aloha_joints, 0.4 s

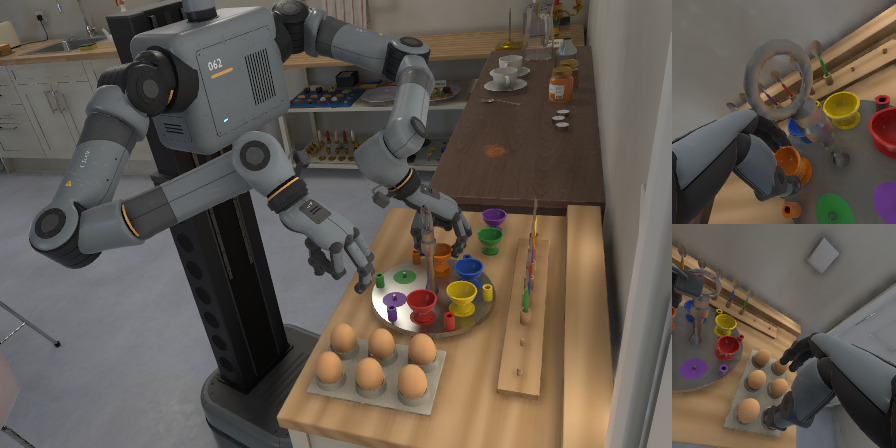R joints 8 57 -19 131 32 -78 47, 521 -257 167, 0 0 -100, 100 0 0, 67, tips 16 5 123, 27 88 125, 6 89 125, -13 40 66. L joints 66 29 -72 85 -143 89 -81, 562 -1 66, -2 -2 -100, -87 -49 2, 44, tips 17 -15 123, 26 -74 125, 6 -77 125, -13 -42 57. Torso joints 682. Base. Camera 971 -782 655, -56 66 -50, 81 57 -14
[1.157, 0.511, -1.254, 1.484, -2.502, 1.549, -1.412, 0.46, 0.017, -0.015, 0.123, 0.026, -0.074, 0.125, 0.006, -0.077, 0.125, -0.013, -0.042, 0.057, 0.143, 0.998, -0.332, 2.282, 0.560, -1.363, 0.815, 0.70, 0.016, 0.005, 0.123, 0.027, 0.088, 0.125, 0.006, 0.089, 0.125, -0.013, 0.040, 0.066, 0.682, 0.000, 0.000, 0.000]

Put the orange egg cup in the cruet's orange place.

[1.148, 0.505, -1.264, 1.472, -2.511, 1.534, -1.408, 0.30, 0.017, -0.027, 0.122, 0.026, -0.069, 0.124, 0.006, -0.069, 0.123, -0.013, -0.042, 0.057, 0.146, 0.998, -0.334, 2.280, 0.560, -1.364, 0.815, 0.70, 0.017, 0.005, 0.123, 0.028, 0.088, 0.124, 0.006, 0.089, 0.125, -0.013, 0.040, 0.066, 0.682, 0.000, 0.000, 0.000]
